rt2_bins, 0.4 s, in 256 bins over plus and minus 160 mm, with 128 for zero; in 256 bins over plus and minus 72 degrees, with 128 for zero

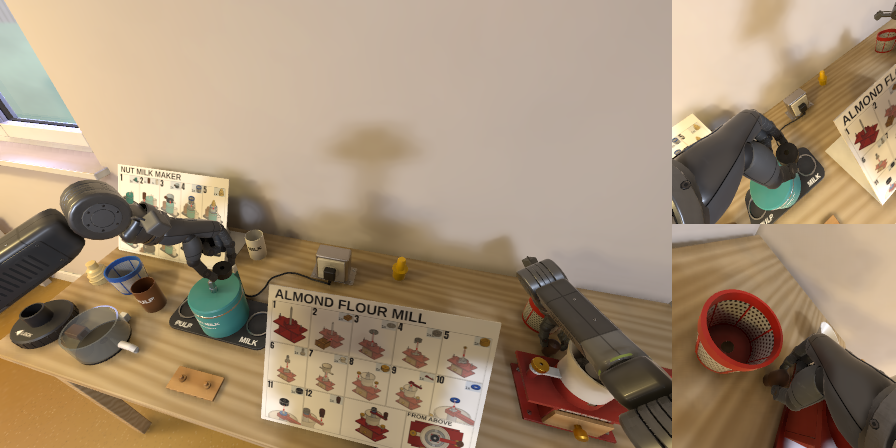R 536 -413 41, -15 0 -99, -1 -100 1, 13, tips 15 27 124, 15 64 125, 6 44 65, -10 41 58, -21 40 52. L 386 331 283, -7 -25 -97, -97 26 1, 18, tips 15 -24 124, 15 -69 126, 7 -45 63, -10 -43 56, -22 -42 51. Base. Camera 79 22 694, 75 19 -63, 24 -97 0

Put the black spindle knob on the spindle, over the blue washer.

0 128 128 132 128 128 128 255 128 128 128 128 128 128 128 129 127 127 129 128 128 128 128 130 126 129 128 128 128 247 128 128 128 128 128 128 128 128 128 128 128 128 128 128 128 128 128 128
